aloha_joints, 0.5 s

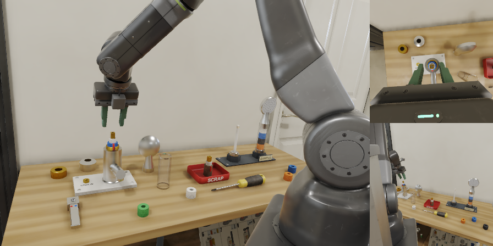R joints -9 38 93 -30 34 65, 638 -43 198, 34 -22 -91, -56 -83 0, 38. Torso joints 502. Base. Camera 91 495 415, 48 -84 -26, -85 -51 8
[-0.153, 0.656, 1.624, -0.525, 0.600, 1.142, 0.34, 0.502, 0.000, 0.000, 0.000]

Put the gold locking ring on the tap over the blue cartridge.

[-0.159, 0.705, 1.419, -0.338, 0.789, 0.960, 0.58, 0.502, 0.000, 0.000, 0.000]
